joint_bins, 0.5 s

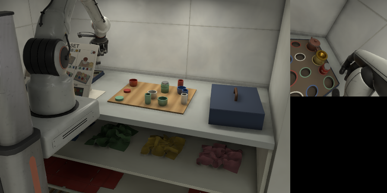R joints -16 45 82 38 25 -68, 766 278 93, 4 2 -100, 76 64 5, 31, tips 23 30 157, 23 103 159, 9 62 105, -14 57 94, -31 56 85. Torso joints 572. Base. Camera -619 -633 580, 84 36 -40, 39 -92 0

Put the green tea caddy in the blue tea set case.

166 108 161 163 145 54 57 128 128 128 128 128 128 128 128 128 128 128 128 128 128 128 128 128 128 128
